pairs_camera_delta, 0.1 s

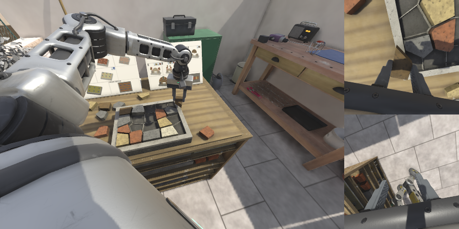R 490 246 165, 0 69 73, 13 72 -68, 58. L 35 -81 584, 0 69 73, -98 -14 13, 37. Base. Head 37 47. Camera 496, 0 -68 -73

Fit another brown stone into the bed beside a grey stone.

R: position x=+0 y=+0 z=+0 | L: position x=-25 y=-3 z=+14 rotation rx=+0.5 ry=-11.2 rz=-12.1 grip=-10
